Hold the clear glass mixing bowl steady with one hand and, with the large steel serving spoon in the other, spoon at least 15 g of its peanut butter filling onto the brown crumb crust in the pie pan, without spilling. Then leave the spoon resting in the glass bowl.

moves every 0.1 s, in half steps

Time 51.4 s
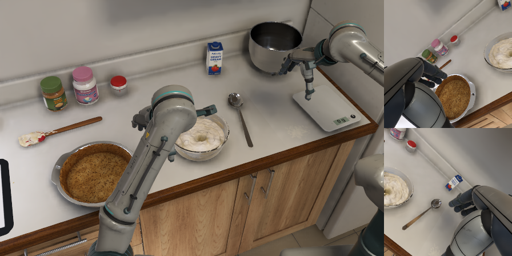C546 R576674459500600501453499588093t515490622i521603619m504605623r487605619l472601598e646654379 L488677406500600500546500411093t515510622i521397619m504395623r487394619l472398598e465694336

Lt502499500i500501500m500501500r500497499l499498499
Lt500484500i500514504m500513501r499489495l496493496
Lt498480502i500518504m500519501
Lt497466503i500518503m499515502l497494495
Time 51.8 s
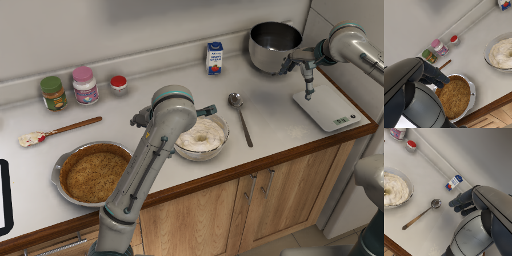C546 R576674459500600501453499588093t515490622i521603619m504605623r487605619l472601598e646654379 L488677406500600500546500411070t514494623i521411623m504409624r487385615l468393595e465694336

Lt500462499m499518499l498495496
Li500507500m500518498
Lt502483497m501518497
Lt501492498m501517495l500499499
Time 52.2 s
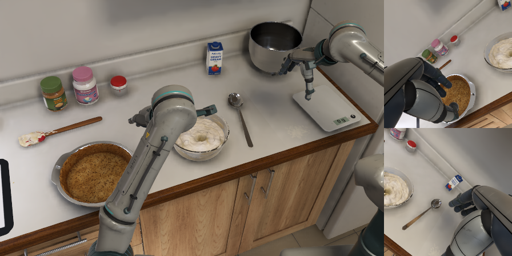C546 R576674459500600501453499588093t515490622i521603619m504605623r487605619l472601598e646654379 L488677406500600500546500411022t515461622i521420623m504430622r487384614l467389591e465694336

Lt501495498m501517494
Lt501496498m501516493
Lt501496498m501515492
Lm500515490
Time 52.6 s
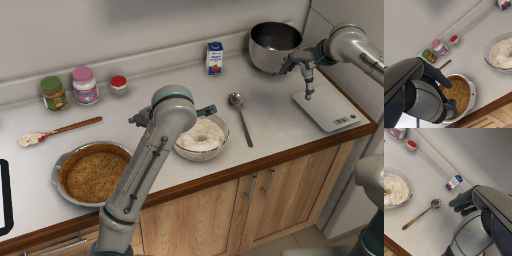C546 R576674459500600501453499588093t515490622i521603619m504605623r487605619l472601598e646654379 L488677406500600500546500411006t516456620i521420623m505449613r487384614l467388591e465694336

Lm500514490
Rt500501500i500499500m500499500r500499500l500499500 Lm500509492r500499499
R504504499t500512500i500489503m500488500r500488500l500492504 L505502507500498500500m500505496
R511508494504500501500 L511508516500496498500t499499499m500505496r499500500
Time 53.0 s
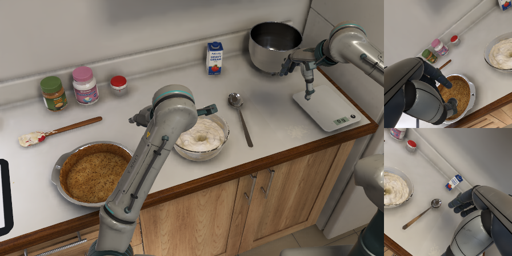C546 R577674458500600501453499588087t515496622i521598621m504599623r488599620l472597600e647654379 L489678407500600500547500412001t517456620i521420623m505459606r486383614l467388591e466693336

R520514492505500503500t500511500i500492502m500489500r500489500 L521514529502494498500t499498499m500504496r500501500
R527520487505500503500t500511500i500492502m500489500r500490499l501495502 L529516540504492499500m500504495
R535524487507502504500t500511500i500482501m500488500r500489500l501494502 L540522555505488497500m500504495
R540528483509502506500t500510500i500483501m500488500r500489500 L548532569505484495500m500504495r500501501
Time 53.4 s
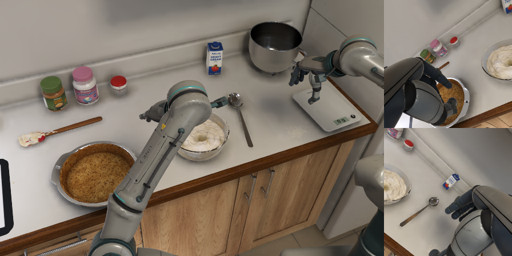C546 R583679456497600507454493588059t515510622i521582623m504585623r488585620l472590604e656653374 L496682418502600502554501416000t517455619i521420623m505462603r486384614l467388591e467691340

R545532480511502506500t500507500m500488500r500488500l500495502e572512474 L554536578505482495500m500504495r500502501
R549536479511500506500t500505500i500492500m500488500r500488500l500496502e583528484 L557536581507482495500m500504495r500501501
R551538478513500507500t500505500m500494500r500495500l500495502e590540489 L559538583507482493500t499499500r500499500
R551538478513500507500t500506500m500496500r500495500l500491502e587550491 L559538583507482493500m500504495r500499500e529476559
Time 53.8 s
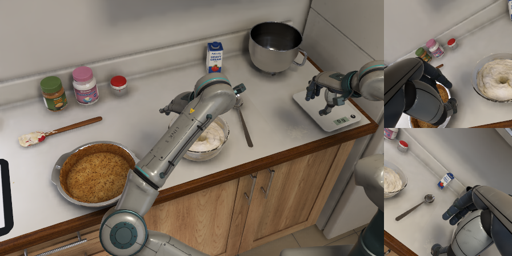C546 R593686452492598517455482587041t515517622i521572623m504573623r488574620l472584606e673658369 L509690435506600506565501424000t517456620i521420623m505463602r486384615l467388591e471684350

R547536477511502506500t500507500m500498500l500489502e579554491 L557536583507482493500r500499499e533478561
R543534480509502506500t500498500i500498500l500491502e569556491 L557538583509482494500r500498499e539478563
R538530483509500504500t500504498i500496499m500497499e558554493 L557538583509480496500m500504495r500499499e546478564
R532524484507500504500t500502499i500499499m500499499e548552495 L557538583507480495500e552482565
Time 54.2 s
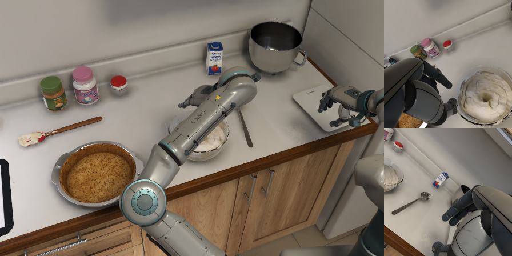C546 R602693448488596524457473586034t515520622i521568623m504570623r488571620l472574608e689670367 L521699453508599512575502434000t517456620i521420623m505464601r486383614l467388591e480679364

R527520487505500503500t501509498i500497499m500498499e537546497 L559538585507482493500e556486566
R522516492504500503500t501512498i500496500m500498500e529538498 L559538585507482493500e562492567
R513510494504500501500t501514497i500494499m500497499e517524497 L557538585507480493500m501504495e568498566
Rt499497502i500504501m500502501 L555538582509480494500e571504563
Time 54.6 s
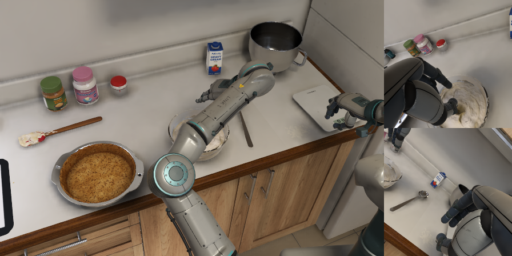C546 R606696446487595528457469585018t516533619i521564622m504568622r488571620l472574608e695678367 L534707472511598518584500445000t517456620i521420623m505464600r486383614l467388591e494677379

L556536580509482494500e577510562
L557536583507482493500m500504495e586516562
L557540583507480495500e595524557
Rt500499500 L557546581509480496500e601534555
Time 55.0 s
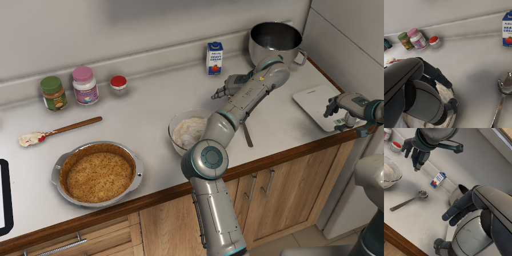C546 R606696446487595528457469585032t515524622i521571623m504571623r488571620l472574608e695678367 L547716489512596524590499457000t518456620i521420623m505464600r486383614l467388591e513681393

L549556573509482496500e593546545
R500500500 L539572561507484495500e582554537
L527584548507486495500e564556529
L517588538507488497500
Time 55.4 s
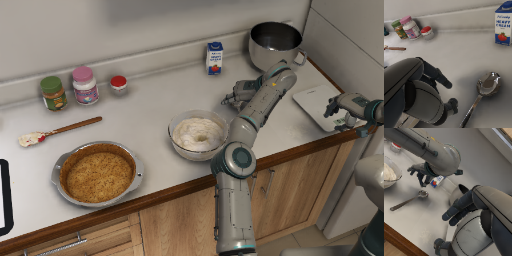C546 R606696446487595528457469585032t515524622i521571623m504571623r488571620l472574608e695678367 L555732502512595529595498467000t518456620i521420623m505464600r486383614l467388591e531692401

L509576526505490497500
L509560518503492496500
L506534511
L503514505502498500500
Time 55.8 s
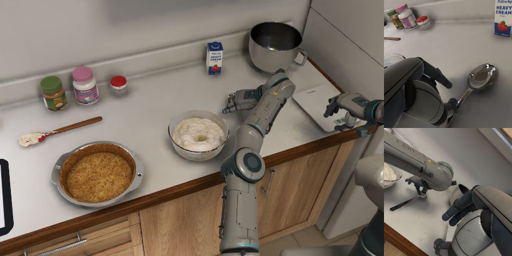C546 R606696446487595528457469585032t515524622i521571623m504571623r488571620l472574608e695678367 L557743506513594531596496472000t518456620i521420623m505464600r486383614l467388591e539700403

hold
hold
hold
hold
L506514501500502500500t498500500m500505492
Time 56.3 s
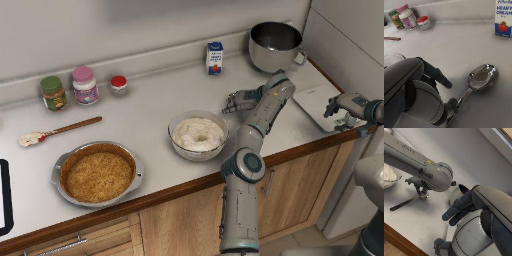C546 R606696446487595528457469585032t515524622i521571623m504571623r488571620l472574608e695678367 L556743506512594531596497472000t518456620i521420623m505464600r486383614l467388591e539700403

L510528502
L510534502498502502500
L505532503
L502530500500500500500t498499500
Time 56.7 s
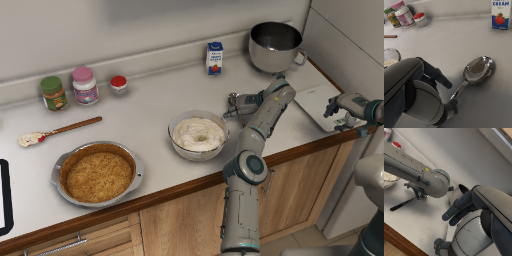C546 R606696446487595528457469585032t515524622i521571623m504571623r488571620l472574608e695678367 L558750506512595530596497471000t518457620i521420623m505466598r486383614l467388591e541703404

L500528500
L498526500
L500524500
L500516500
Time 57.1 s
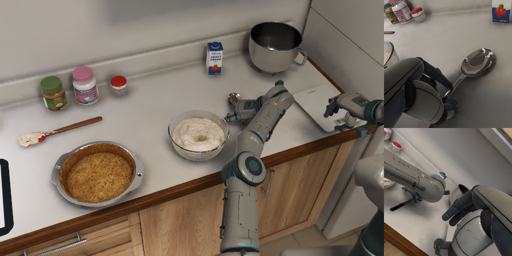C546 R606696446487595528457469585032t515524622i521571623m504571623r488571620l472574608e695678367 L558755506512594531596497471000t518458621i521420623m505466597r486383614l467388591e540705404

hold
hold
Lr500501501
hold
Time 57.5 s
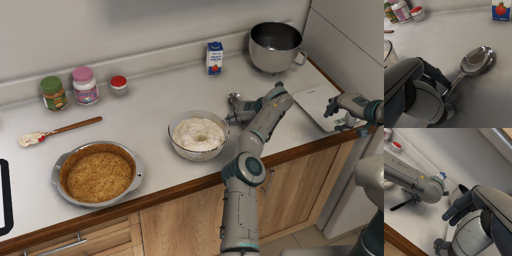C546 R606696446487595528457469585032t515524622i521571623m504571623r488571620l472574608e695678367 L558756506512594531596497471000t518458621i521420623m505466597r486383614l467388591e540705404

L500504500
L500508500
hold
Lt497498499r498501500
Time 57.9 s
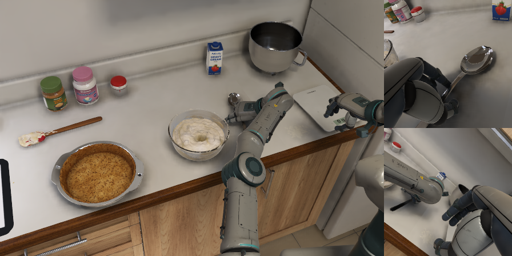C546 R606696446487595528457469585032t515524622i521571623m504571623r488571620l472574608e695678367 L558757506512594531596498471000t518458621i521420623m505466596r487383614l467388591e540706404

Lt496495498r497499499
Lt495491495r496498498
Lt494490494r497500499
L500502502t495492495r497501501
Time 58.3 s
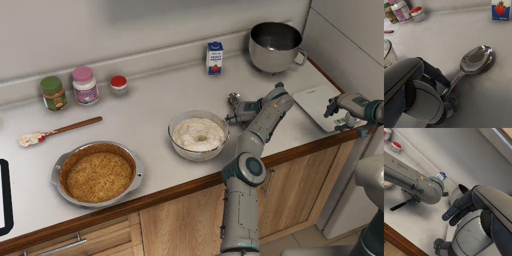C546 R606696446487595528457469585032t515524622i521571623m504571623r488571620l472574608e695678367 L558757506512594531596498471000t517454618i521420623m505466596r486382613l467388591e540706404

L500500500t497499500r498504503
L500500500t498502502r499507504
Lt498502502r500507504
Lt498501501r500507504
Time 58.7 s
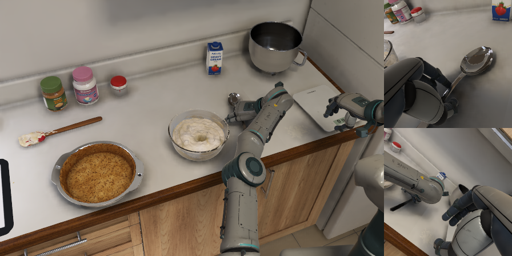C546 R606696446487595528457469585032t515524622i521571623m504571623r488571620l472574608e695678367 L558756506512594531596498471000t518457620i521420623m505467596r486385615l467388591e540706404

L502502500r501505503
Li500508500r501504502
Lt498499500i501508501r501498499
Li501508501r500493496
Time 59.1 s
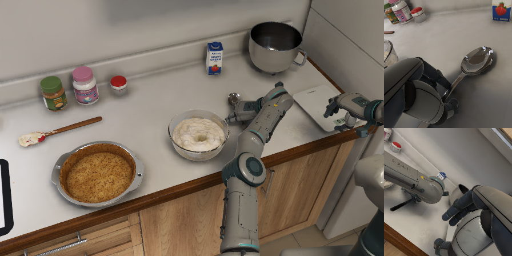C546 R606696446487595528457469585032t515524622i521571623m504571623r488571620l472574608e695678367 L558756506511594531596498471000t518457621i522426624m505467596r487384615l467388591e540706404

Li501510500
Li499516498r499494496
Lt497498500i499518497r499494495
Lt496496498i498517496r499501500
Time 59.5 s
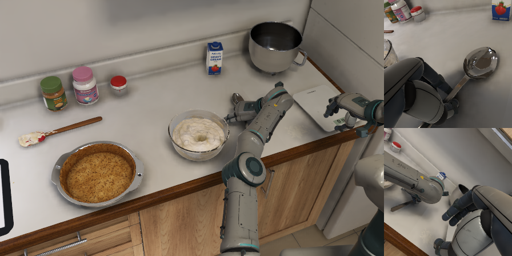C546 R606696446487595528457469585032t515524622i521571623m504571623r488571620l472574608e695678367 L558757506512594531596497471000t518458621i521442622m505467595r486376610l467388591e540706404

Lt495492495i499517494r500506503
Lt493491494i499515494
Lt493489493r501504503
Lt496492497i499513494r501505503
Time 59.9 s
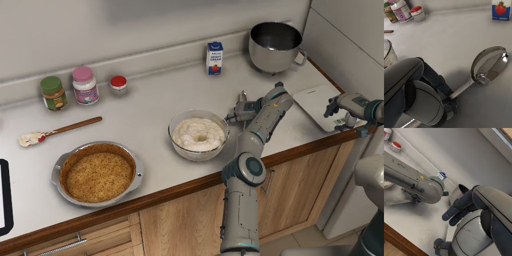C546 R606696446487595528457469585032t515524622i521571623m504571623r488571620l472574608e695678367 L558757506512594531596497471000t516458620i522450620m505468594r486381613l467388591e540706404

Lt498496500i498513494m501502498r501507504
Lt499497500m502503496r500508504
Lt499497500i496505498m503504495
L502502500t499496499i498500500m504505492r499505503
